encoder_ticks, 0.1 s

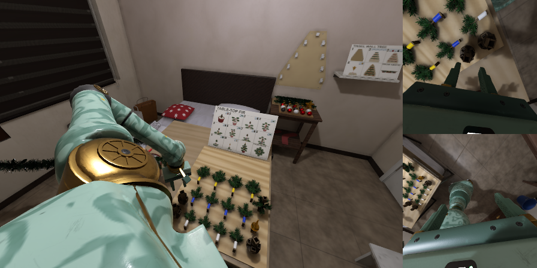R joints 126 55 -91 118 -107 131 -160, 338 -235 544, 0 0 -100, 0 -100 0, 110. L joints 58 99 -105 120 81 -54 -56, 199 472 145, -1 -2 -100, -99 17 1, 42. Torso joints 458. Base. Head 59 36. Camera 77 75 731, 42 69 -59, 85 -52 0
3480,2673,1016,3395,828,3533,223,110,2713,3169,850,3412,2967,1439,1414,42,458,0,0,2048,2716,2459

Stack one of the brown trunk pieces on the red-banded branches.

3480,2673,1016,3395,828,3533,224,110,2703,3134,838,3407,2919,1450,1484,42,458,0,0,2048,2715,2459
